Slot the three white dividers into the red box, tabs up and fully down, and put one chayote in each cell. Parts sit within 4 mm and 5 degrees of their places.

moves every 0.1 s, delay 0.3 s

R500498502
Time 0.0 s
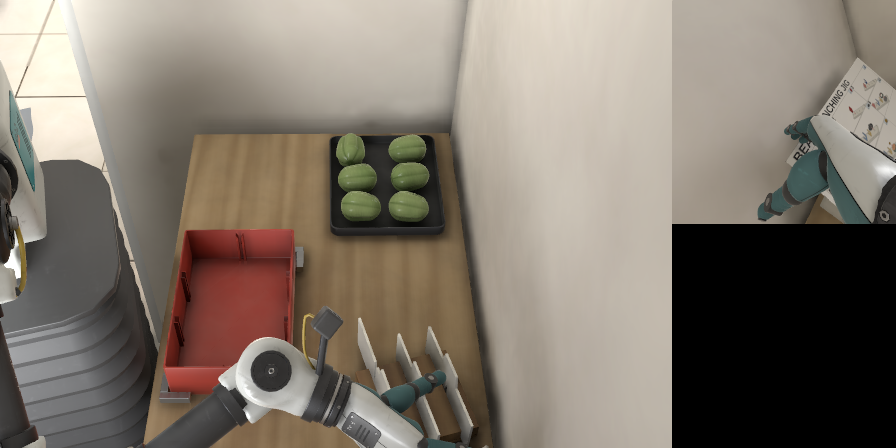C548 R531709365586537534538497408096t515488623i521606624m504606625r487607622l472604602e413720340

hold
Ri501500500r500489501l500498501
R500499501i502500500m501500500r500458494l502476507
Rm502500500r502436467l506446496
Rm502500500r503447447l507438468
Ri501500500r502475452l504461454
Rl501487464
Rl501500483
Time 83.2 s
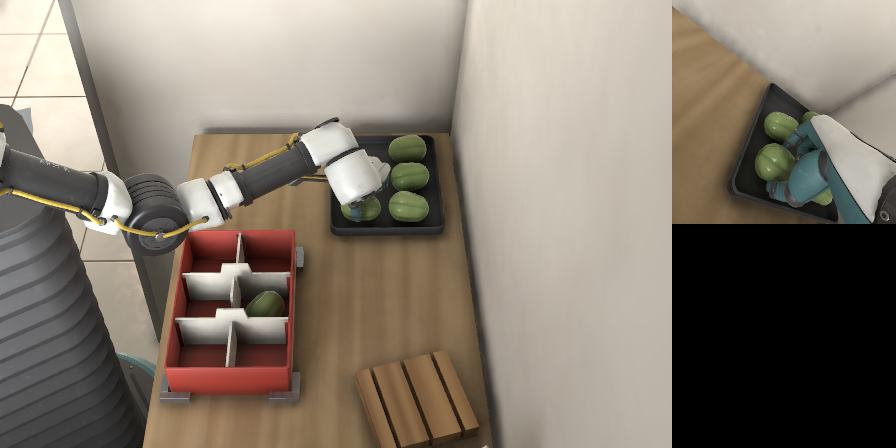C548 R507770510508599510514489598029t515516624i515575625m506544566r490540559l479540553e427724457

R489457476500492500500
R483468462500488500500
R479479453500486500500r499501499l500500499
R477487449500484501500
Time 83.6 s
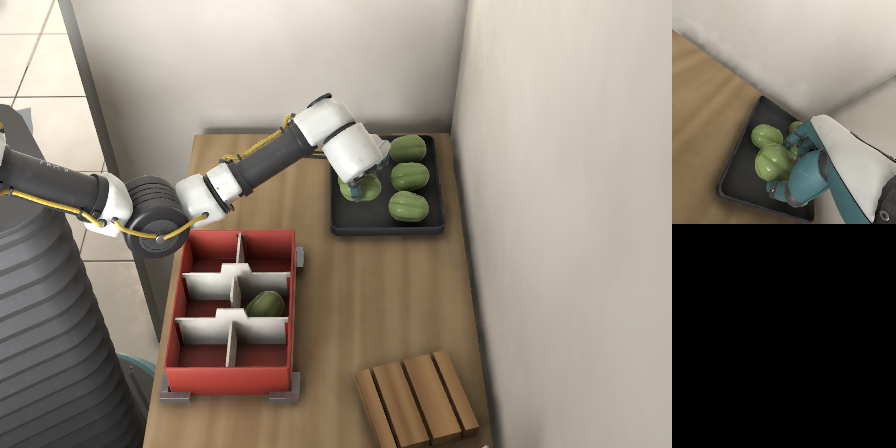C548 R505755507508599510510489599029t515516624i515575625m506544563r490541557l478541552e428724453

R476488449500483501500
R476490450499483501500
R475491449499482501500
R475493450500482501500
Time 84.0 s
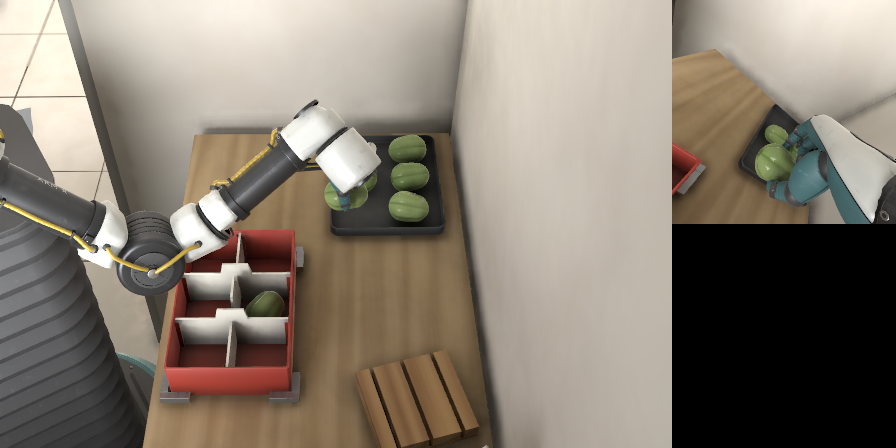C548 R497747488506599512490489599029t515516624i515575625m506545563r490542556l478542551e428725433

R475494449500482501500
R474496448500481501500
R473498449500481501500
R473500450501480501500
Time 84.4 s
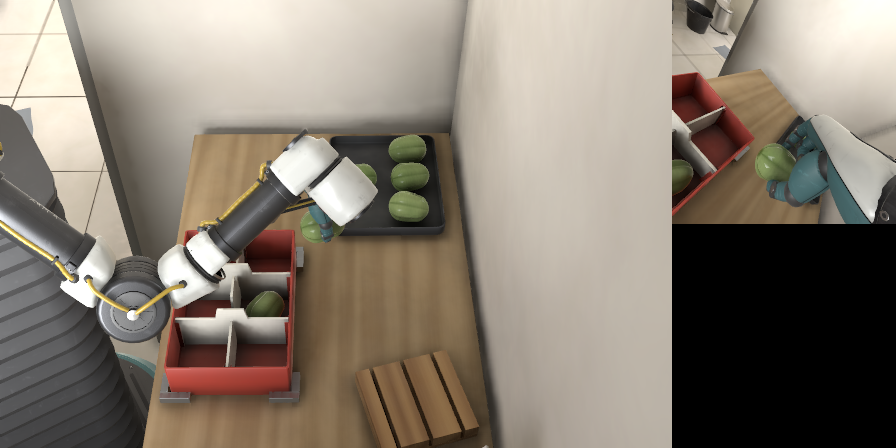C548 R487745468503599512466490594029t515516624i515575625m506545563r490542556l478542551e426720410

R473501451501480501500
R474503454500481500500
R475506457500482500500
R479511465500485501500
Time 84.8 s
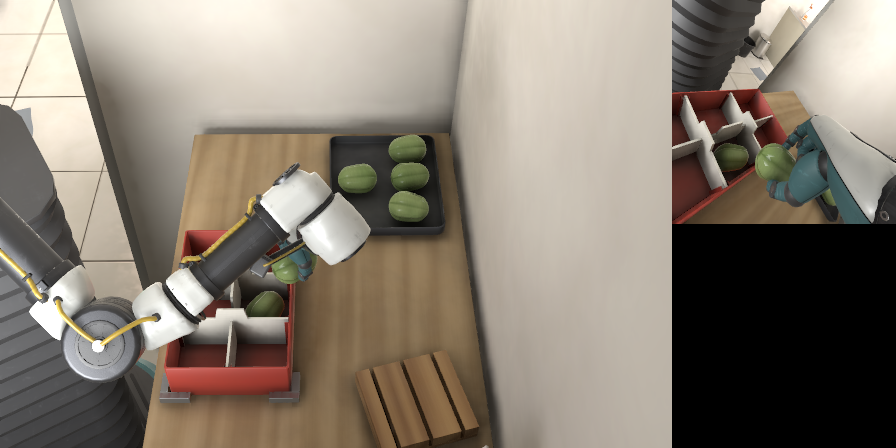C548 R477744447499599512442489581029t515516624i515575625m506545563r490542556l478542551e422710391

R484515475500489501500
R491516486500494500500
R496514495
R499508500
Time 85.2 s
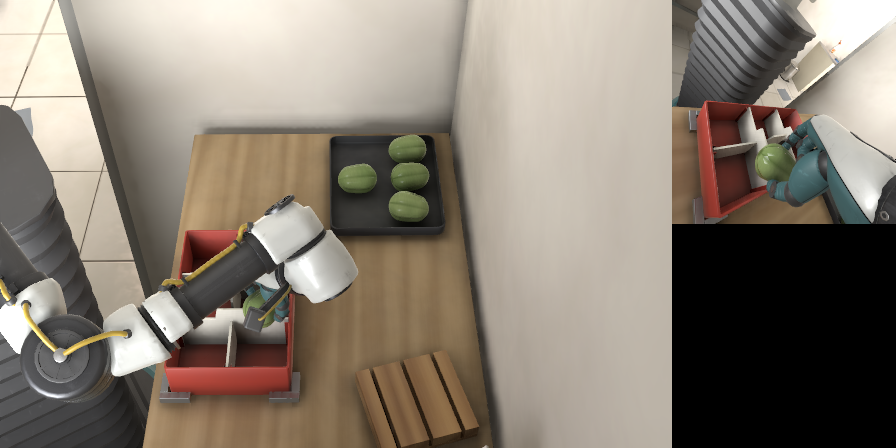C548 R467749430496599512424489564029t515516624i515575625m506545563r490542556l478542551e418701380

R499502501
hold
hold
R499511500
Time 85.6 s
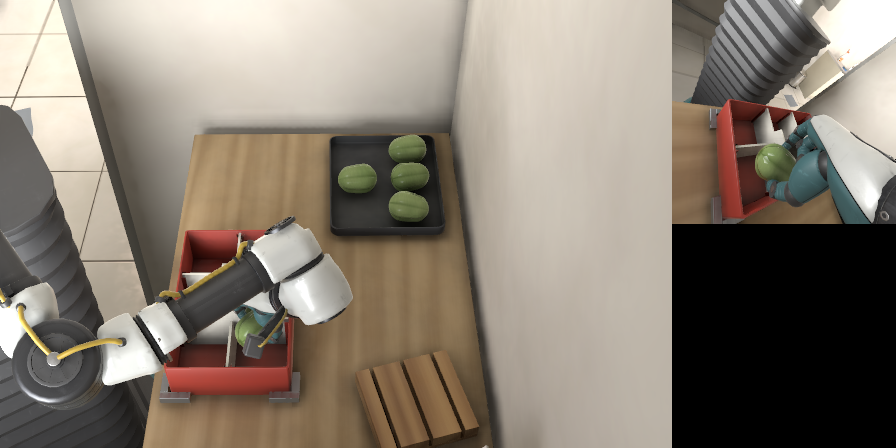C548 R466754429496599512423489563029t515516624i515575625m506545563r490542556l478542551e417703380

R500524500500499500500
R500532501
R500531501
R499526501499500500500
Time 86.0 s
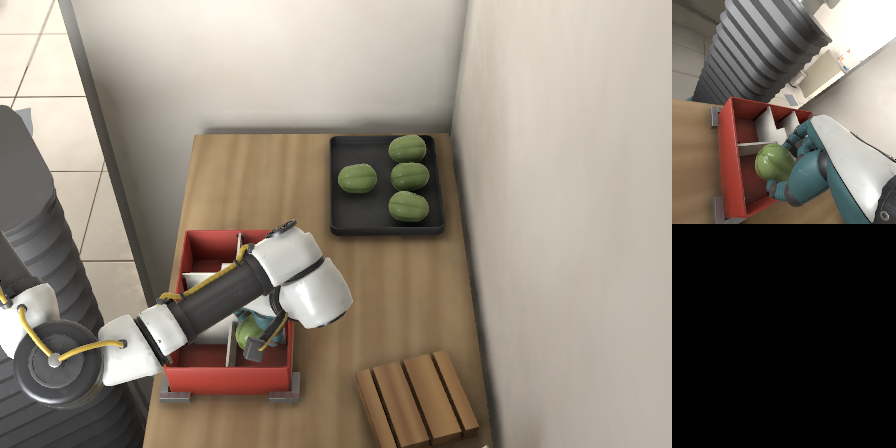C548 R466760428496599512422489562029t515516624i515575625m506545563r490542556l478542551e416707383

R499520501
R499514501
R499511500
R499506500
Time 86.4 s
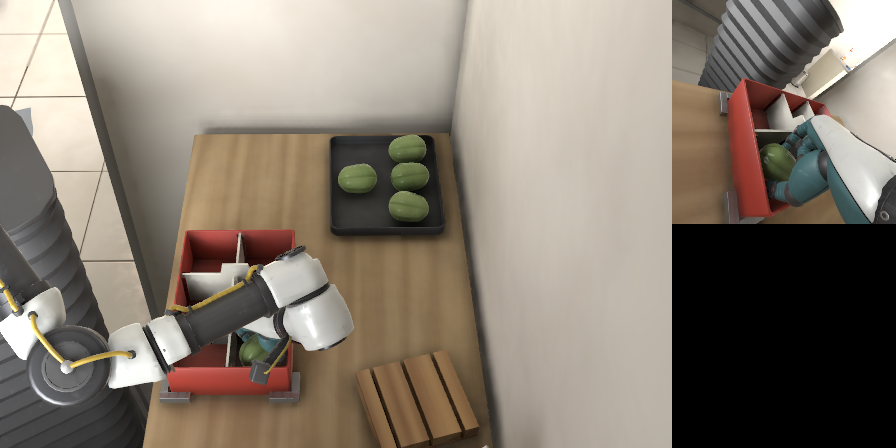C548 R466771428495599512422489562029t515516624i515575625m506545563r490542556l478542551e415716389

hold
hold
hold
hold
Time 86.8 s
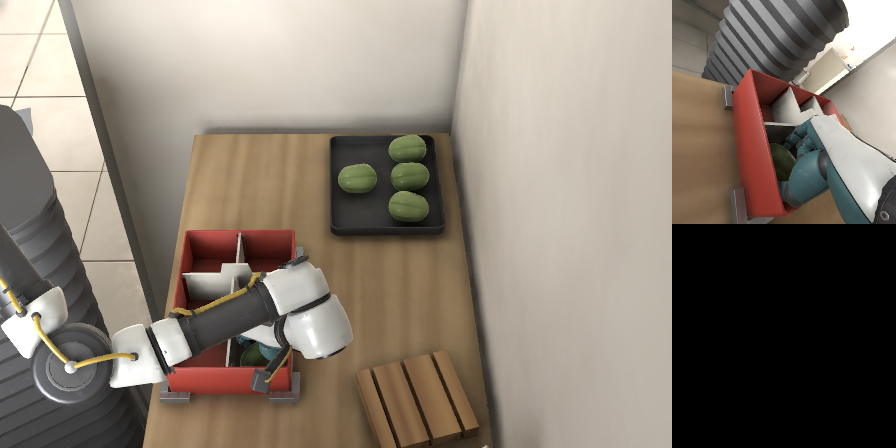C548 R466774428495599512422489562029t515516624i515575625m506545563r490542556l478542551e414718391

hold
R500497501
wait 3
Rt500507499i501493499
Rt500499500i500499500
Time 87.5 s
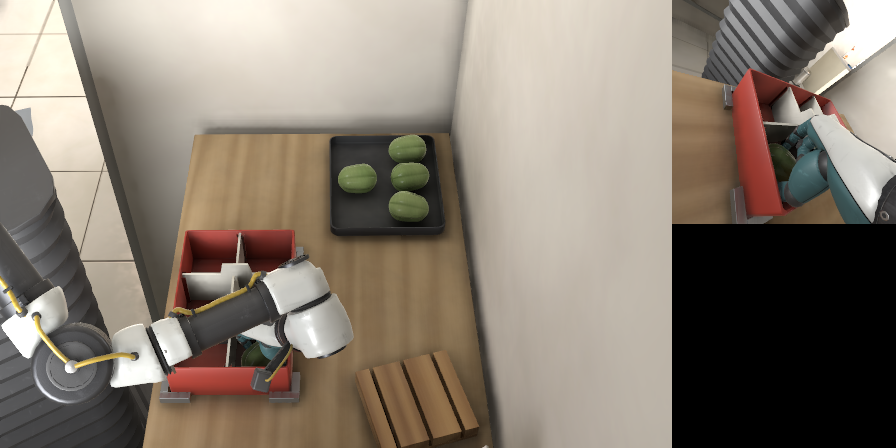C548 R466774428496599512422489562029t515516624i515575625m506545563r490542556l478542551e414718391

Rt500498500i500502500
Rt500497500i500503500
Ri500503500
hold
hold
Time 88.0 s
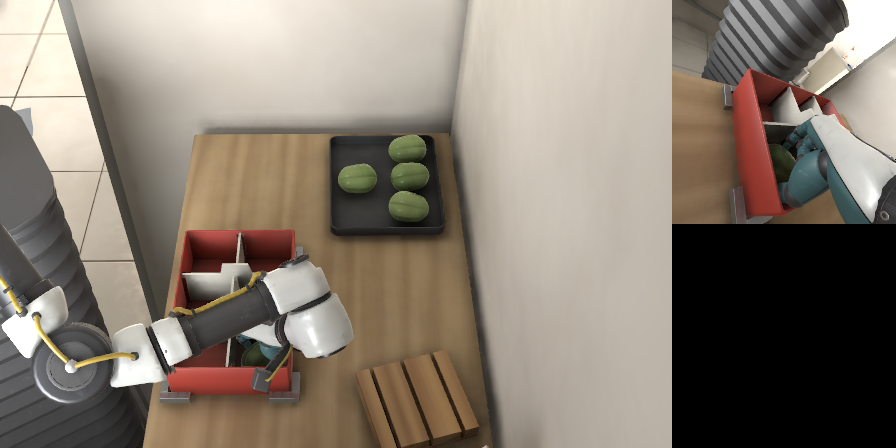C548 R466774428496599512422489562033t515513624i515577626m506545563r490542556l478542551e414718391

hold
R499493501
R499483501
R499471500
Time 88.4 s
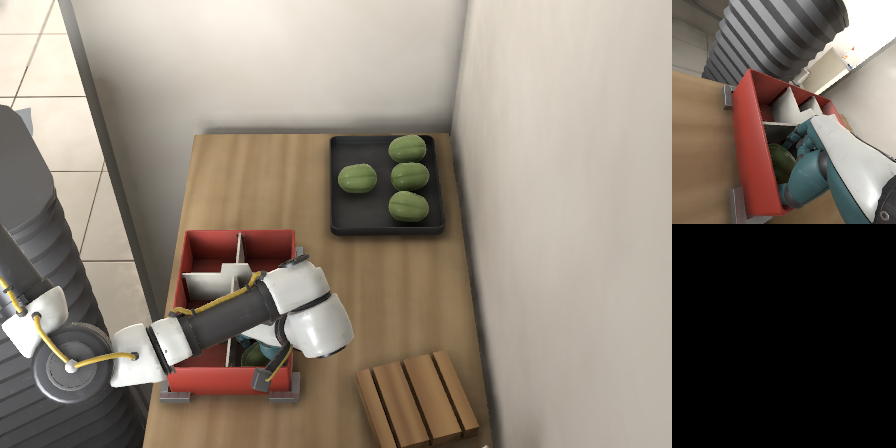C548 R466774428495599512422489562035t515512624i515579626m506545563r490542556l478542551e414718391

R499460500t500502500i500501500m500499504r500500503l500499503
R502456506500502500500t500501500i500502500m500498507r500499504
R508459516501505500500m500498508r500498508l501498506
R516470529501508500500t500498500i500504500m500500506
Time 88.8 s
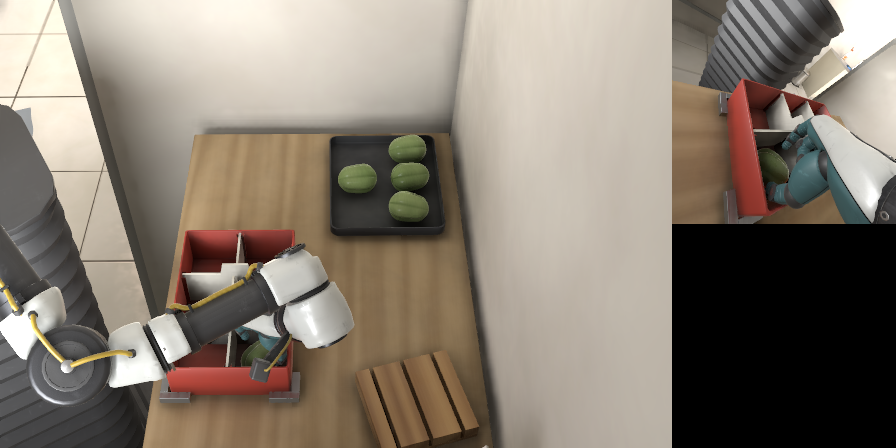C548 R466764428496599511422490562035t515512624i515579626m506544563r490542557l478541551e416711385

R523484541500511500500m500501505l500500503
R526495548500514500500t500497500i501503500r500500502l500500502
R527498551500515500500r500500502
R526498551500515500500
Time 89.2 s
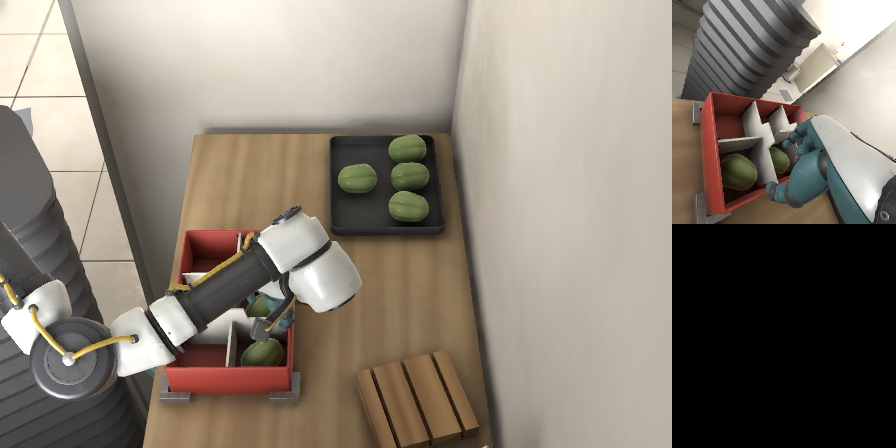C548 R472752438497599512429489570036t515512624i514582626m506543572r490540564l478539557e421711390

R525498551500515499500l501500501
R524499551500516499500l501500501
R523500552501516499500
R522500553501516499500
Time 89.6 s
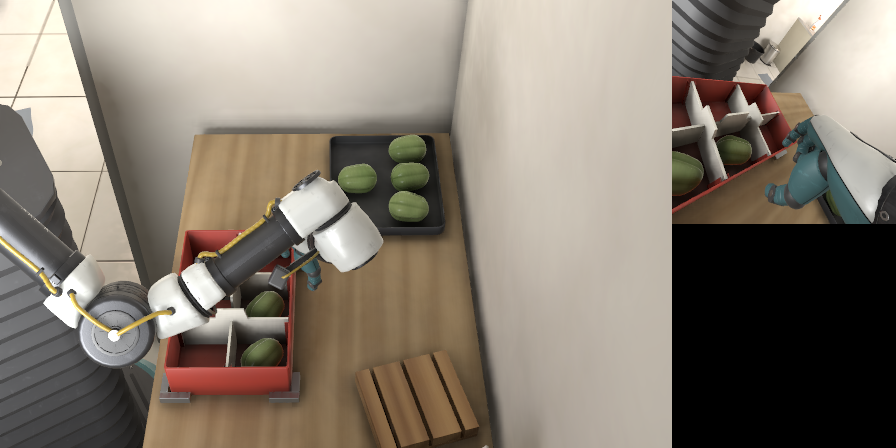C548 R484751459499599513445489583039t515510624i515584626m506544574r490540566l478539558e427720411

R520501553500517499500
R518502553499517499500
R517503553500517499500
R516503553500518500500
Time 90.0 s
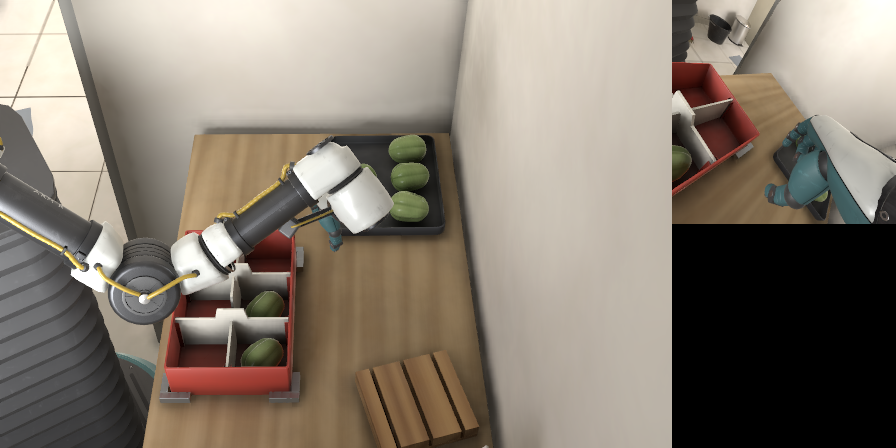C548 R494752480502599513466488593039t515510624i515584626m506544574r490540566l479539559e430723431

R514504554500518500500
R512504554500518499500
R510505553499518499500
R507505548499517500500
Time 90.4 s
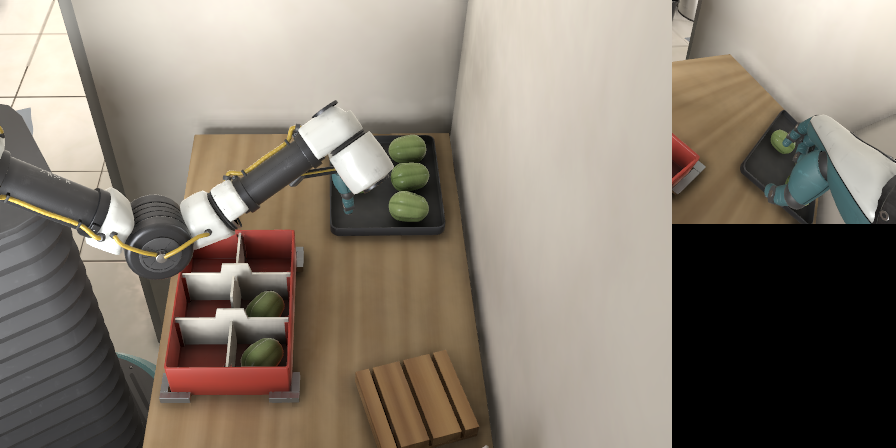C548 R501753503504599512490488599039t515510624i515584626m506544574r490540566l479539559e430722450

R505505540500514500500
R504504531500511499500
R502503522500508499500
R500501514500506499500
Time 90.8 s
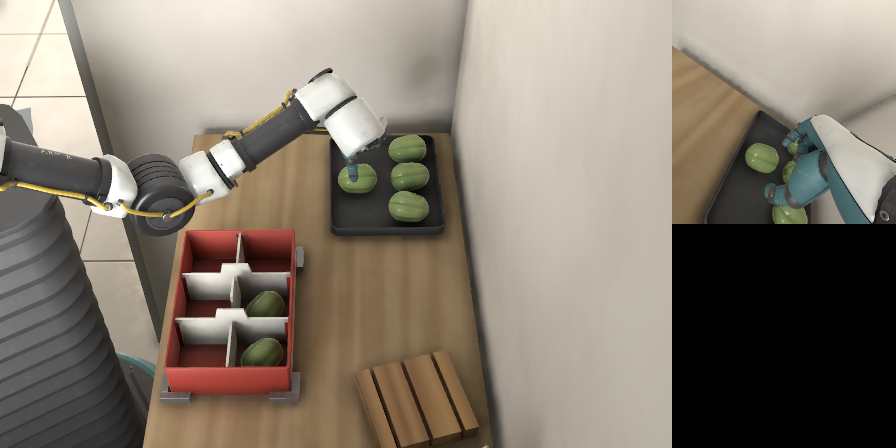C548 R505756523506599510513489599039t515510624i515584626m506544574r490540566l479539559e428719466

hold
R499499501
hold
hold
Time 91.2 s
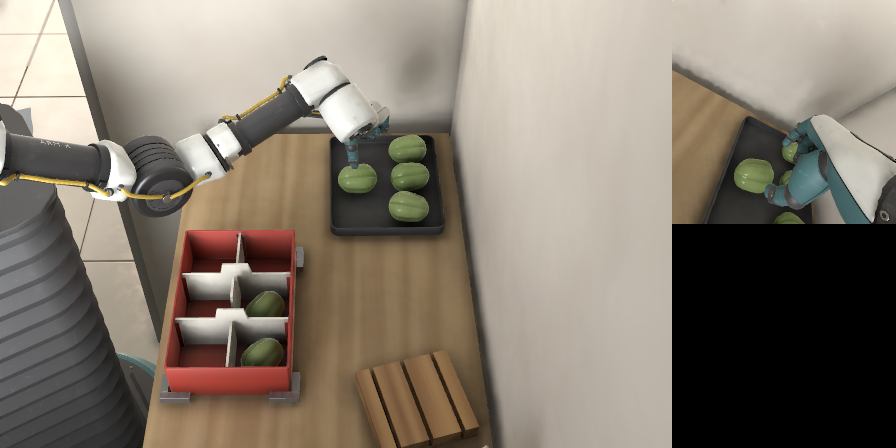C548 R506757529507599510521489597039t515510624i515584626m506544574r490540566l479539559e427717471

R498509500500498500500
R497520500500496500500
R497526499500496500500
R498525499500497500500
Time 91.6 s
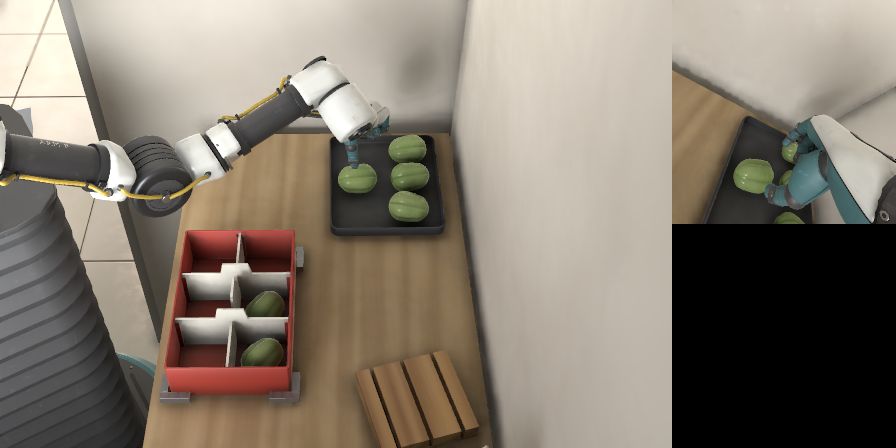C548 R506758529507599510520489597039t515510624i515584626m506544574r490540566l479539559e427717471

R498523500
R498518500
R498513500
R499510500
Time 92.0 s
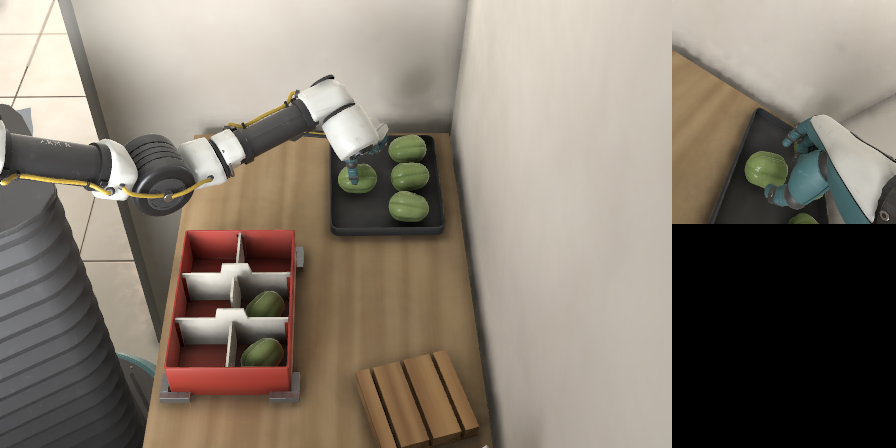C548 R506770529506599510516489598039t515510624i515584626m506544574r490540566l479539559e428716471

R499505500
hold
hold
Rt500506500i500494500
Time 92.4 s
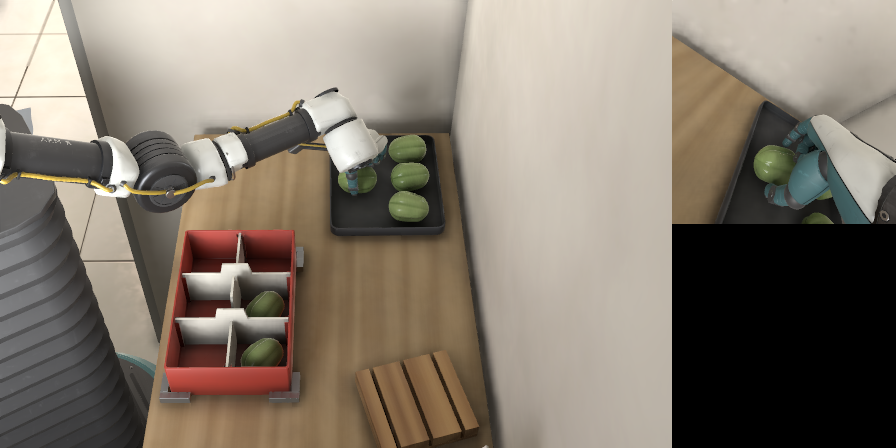C548 R506774529506599510516489598039t515510624i515584626m506544574r490540566l479539559e429715471

Rt500512500i500488500
Rt500512500
Rt500499500i500498500
Rt500503500i500495499r500500499
Rt501508499i501490498m500500497r500500497l500500498
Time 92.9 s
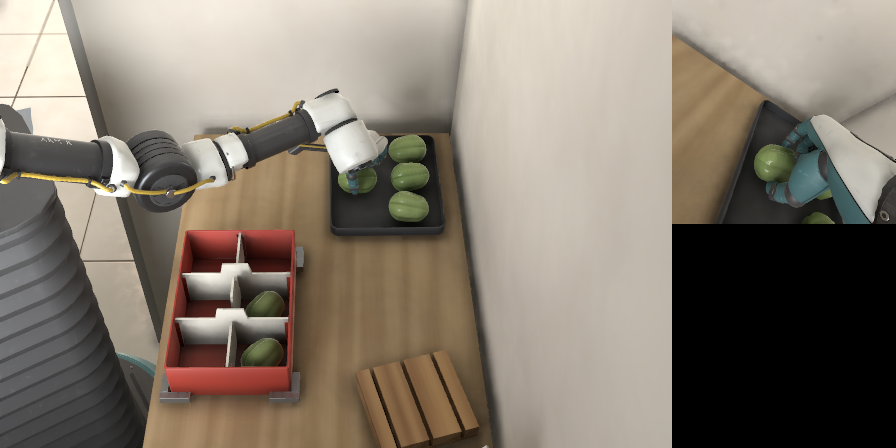C548 R506774528506599510516489598031t515515624i515578626m506544574r490540566l479539559e429715471

Rt501513498i501488498
Rt501513498m500500497r500500497l501500497
Rt500515498i501487498m500500497r500500497
Rm500500497l501501498
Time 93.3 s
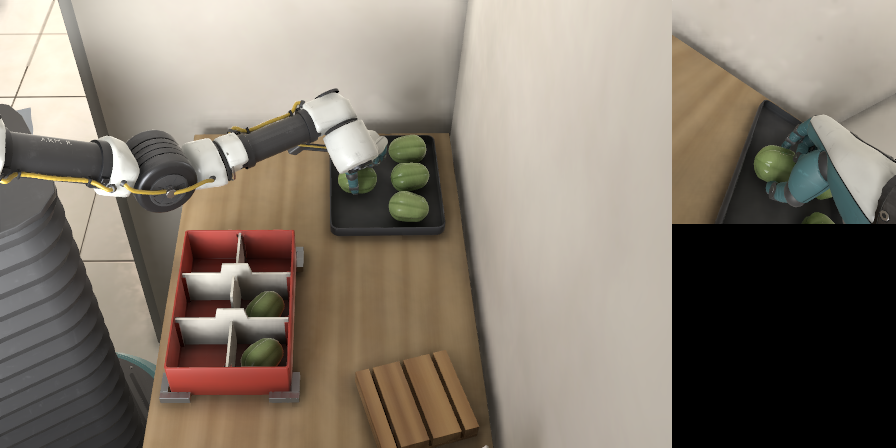C548 R506774528506599510516489598031t515515624i515576625m506544572r490540564l479539558e429715471

Rm500500497r500500497l500500498
Rm500500497l500500498
Rm500500497r500501497l500500498
hold
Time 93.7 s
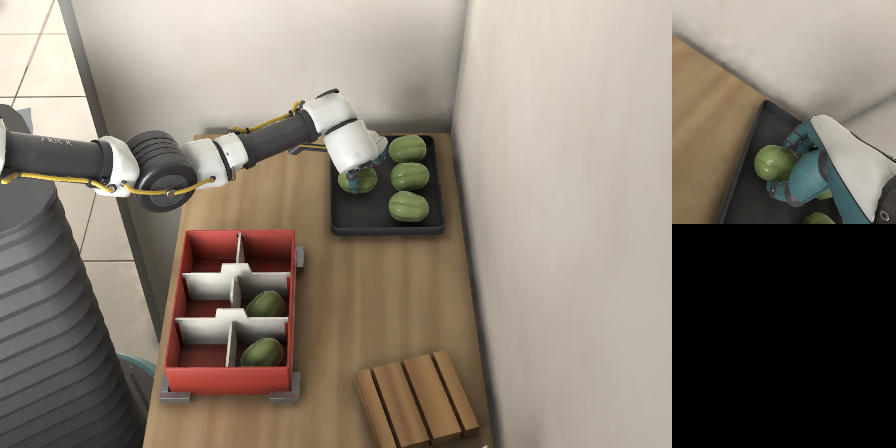C548 R506774528506599510516489598029t515516624i515576625m506544567r490540560l479540554e429715471

Rm500500497r500501498l500501498
R498497500
Rm500501498r500501498l500501498
hold
hold
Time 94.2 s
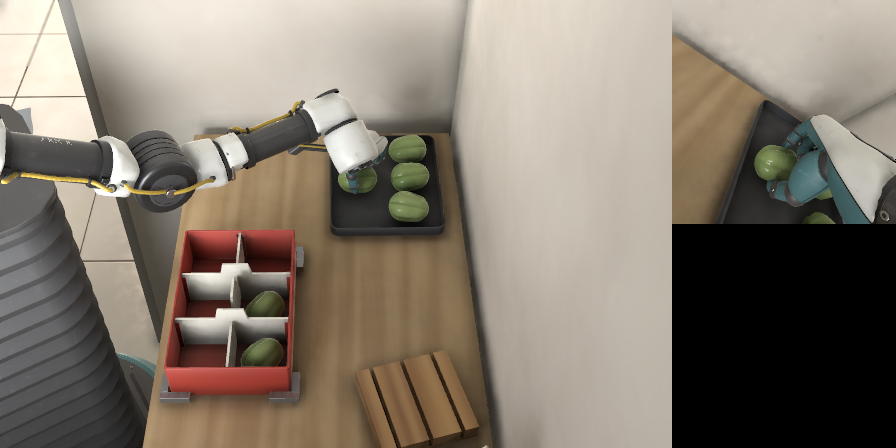C548 R506774528506599510516489598029t515516624i515576625m506544564r490541558l478541552e429715471

R498487500r500501499l500501500
R498476501
R498465501
R497460499500499500500
R492456491500496500500
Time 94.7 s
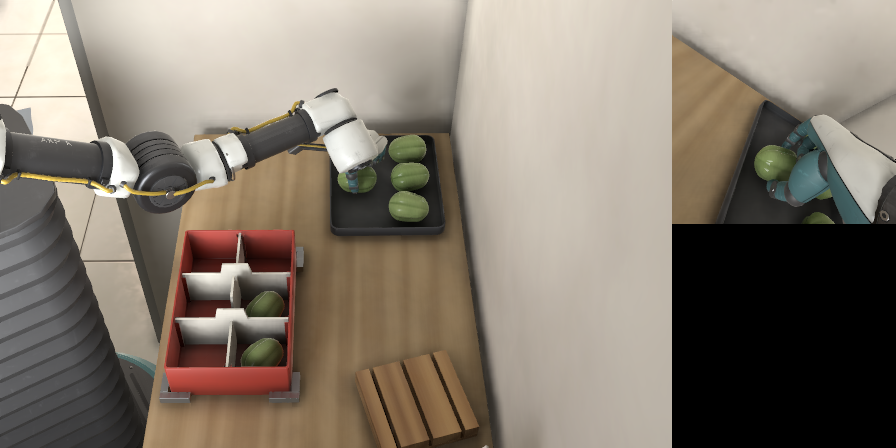C548 R506770529507599510516489598029t515516624i515576625m506545563r490542556l478542551e428716471

R486457480500493500500
R479467468500490501500
R473478459499487501500
R469486455499484501500
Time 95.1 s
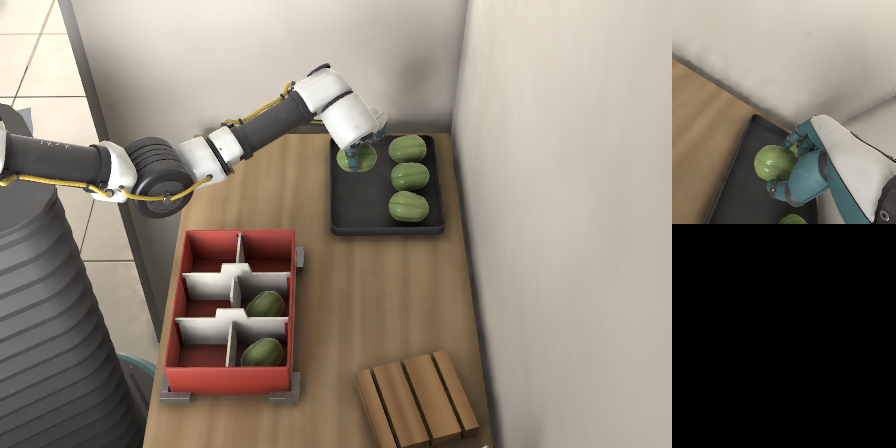C548 R504756526506599510512489599029t515516624i515576625m506545563r490542556l478542551e427719468

R468488455500483501500
R468490455500483501500
R467491456500483501500
R466492456500483501500
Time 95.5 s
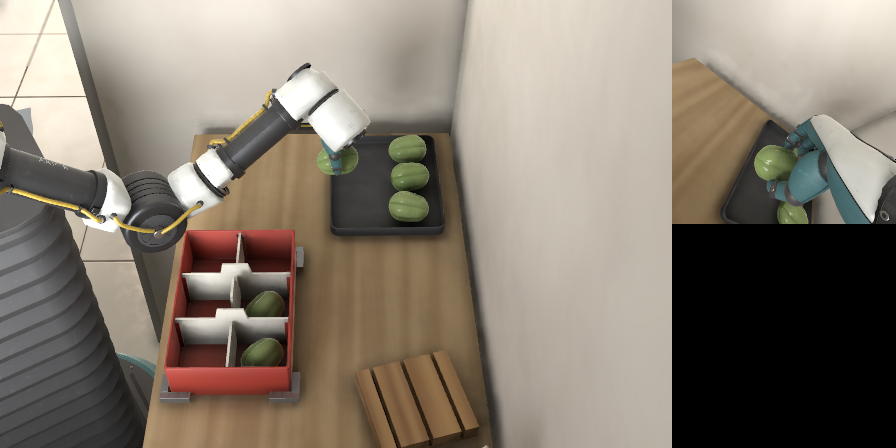C548 R492747508504599511491489599029t515516624i515576625m506545563r490542556l478542551e425727453

R466493456500483501500
R466495457500482501500
R465496457500482501500
R464498458500482501500
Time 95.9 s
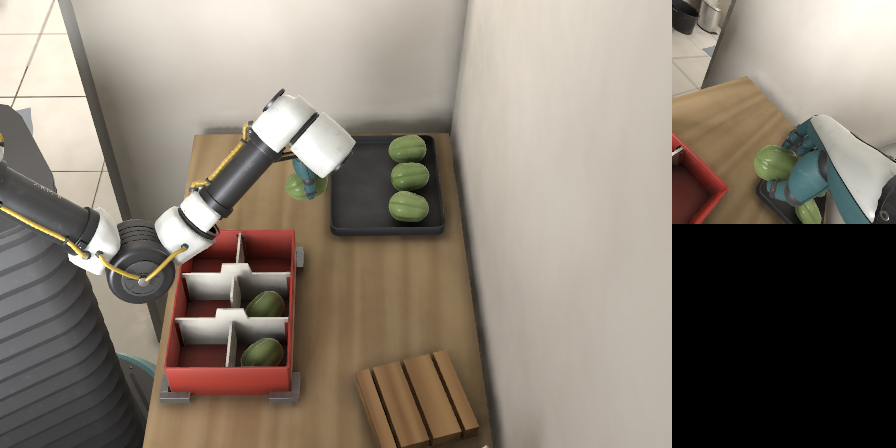C548 R478744490501599512468489594029t515516624i515576625m506545563r490542556l478542551e423730432

R462499458500481501500
R462501459500481501500
R462503460500481501500
R463505462500481501500
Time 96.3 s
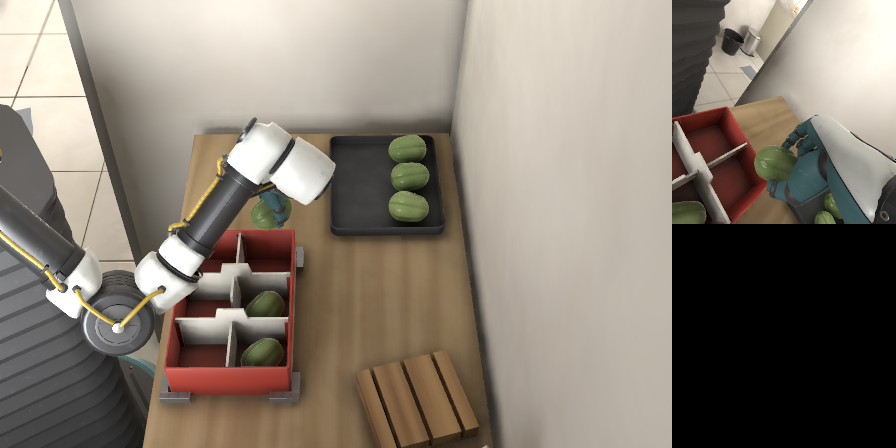C548 R464744472498599511445490583029t515516624i515576625m506545563r490542556l478542551e419726408

R465507465501482501500
R473511473501486501500
R480515481500490501500
R488516490
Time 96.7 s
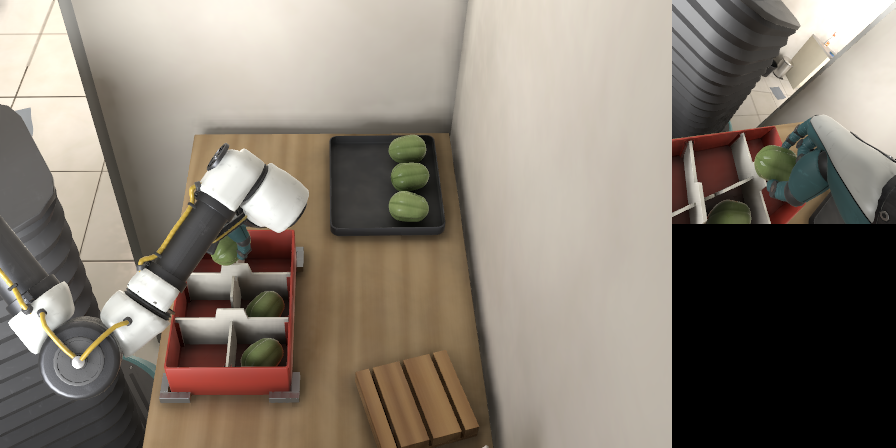C548 R449746457495599511425490566029t515516624i515576625m506545563r490542556l478542551e414712385

R495514497500498500500
R499508500
hold
hold
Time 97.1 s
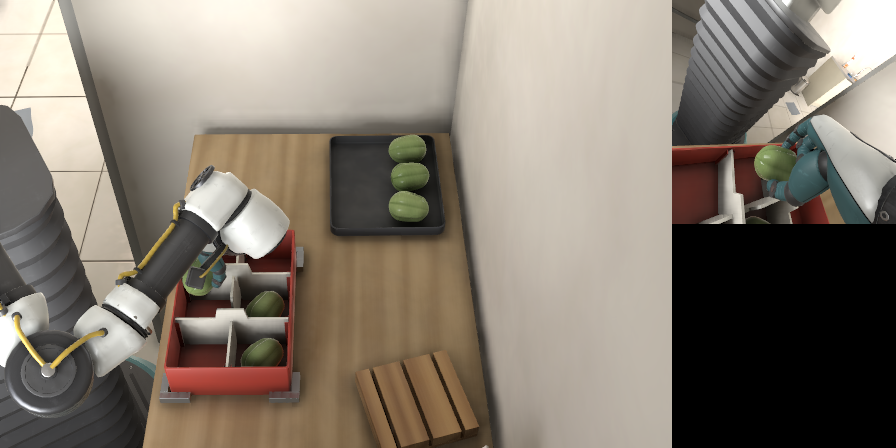C548 R443753451494599510420489558029t515516624i515576625m506545563r490542556l478542551e411709380

hold
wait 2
R501499502
hold
hold
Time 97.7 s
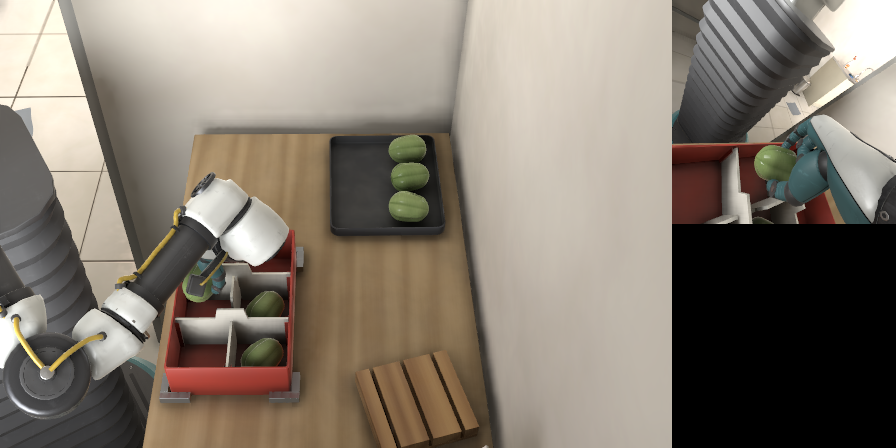C548 R443754451494599510419489558029t515516624i515576625m506545563r490542556l478542551e411710381

hold
R499511501
R499524500500499500500t499513498i502487498r499501500
R499532500
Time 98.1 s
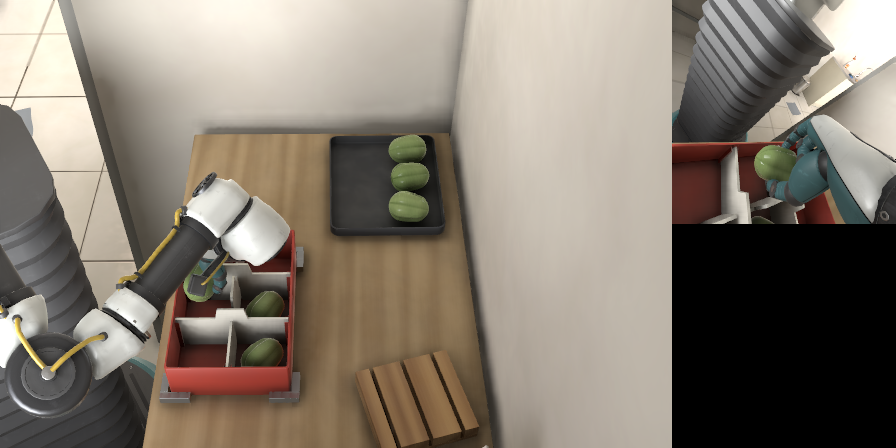C548 R443754451494599510419489558029t515516624i515576625m506545563r490542556l478542551e411711381

R500531501
R499526502
R499521501
R500515501
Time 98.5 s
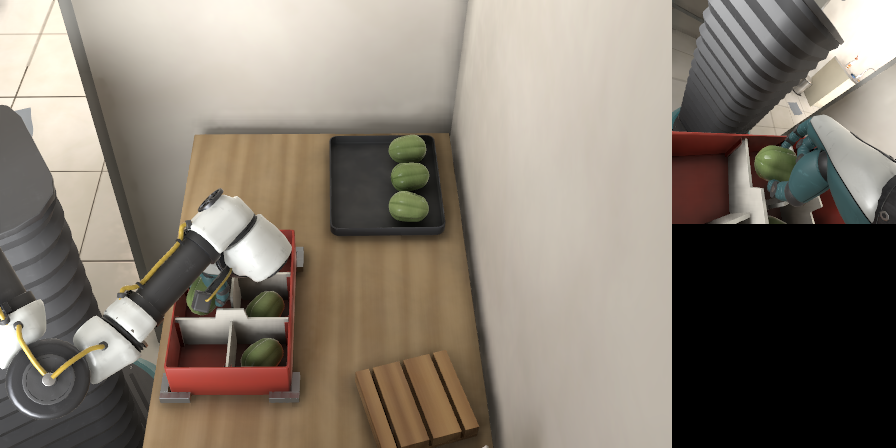C548 R443766451494599511419489558029t514516624i516576625m506545563r489543556l478542551e406721387

R500511501
R500506501
R499501501t502513498
hold
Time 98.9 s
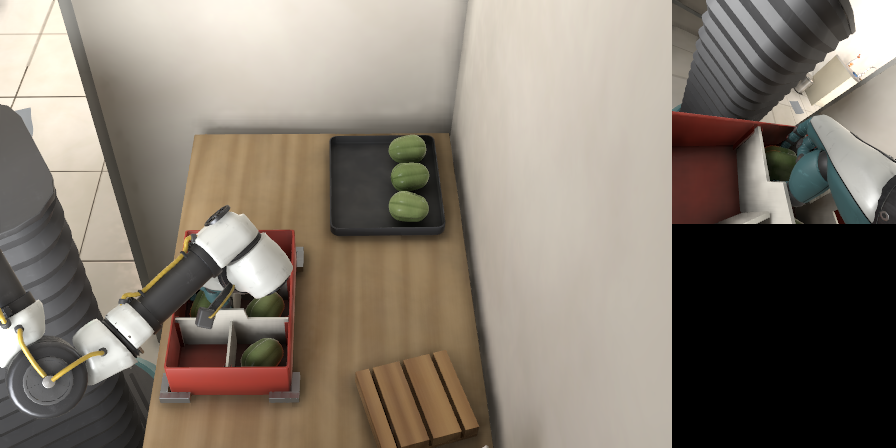C548 R443773451494599510419489558029t513516624i516576625m506545563r489543556l478542551e403727392

hold
Rt501510499i501490499
Rt500503500i500497500
Rt499499500i500501500
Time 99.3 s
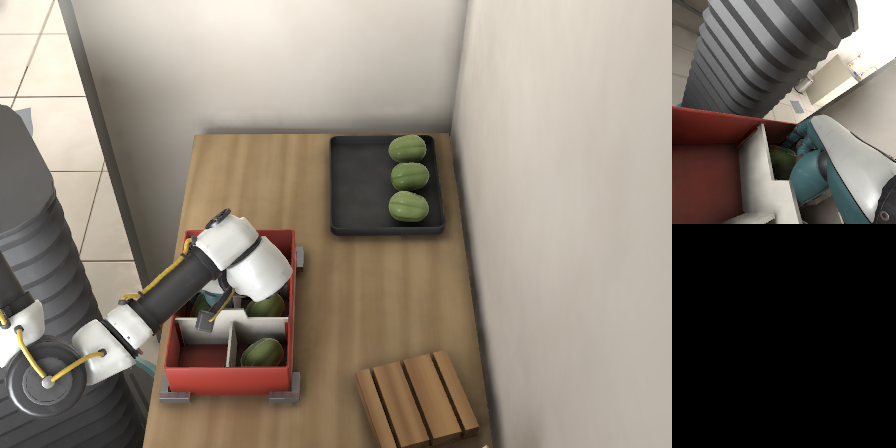C548 R443774451494599510419489558029t514516624i516576625m506545563r489543556l478542551e403727392

Rt499497500i500502500
hold
Rt500499500i500501500
hold
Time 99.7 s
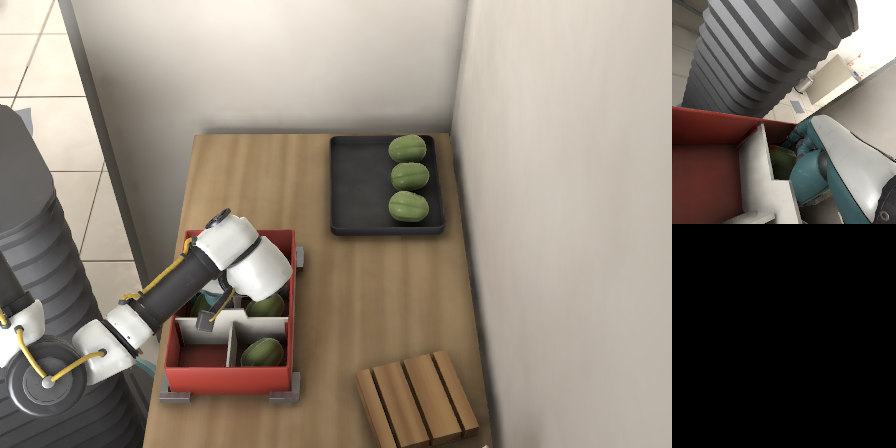C548 R443774451494599510419489558032t514514624i516578625m506545563r489543556l478542551e403727392

hold
R500497501
R500489501
R500478501
